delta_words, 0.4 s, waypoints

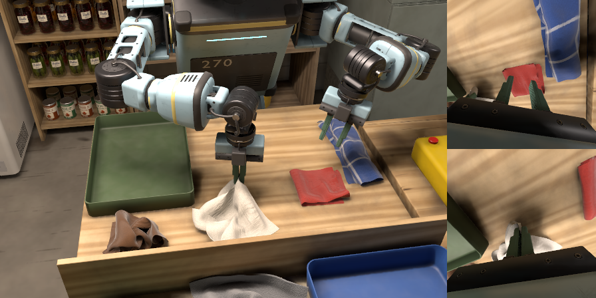R 28 773 860, -1 100 -1, 100 1 -10, 3. L 261 716 945, -24 97 -2, 89 21 -40, 34. Base. Camera 832, -1 62 78, 100 1 0

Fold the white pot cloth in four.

R left 6 up 4 away 47 ccw 13 open 1 L left 14 up 2 away 14 tipnear 2 cw 12 tipright 3 B500500500
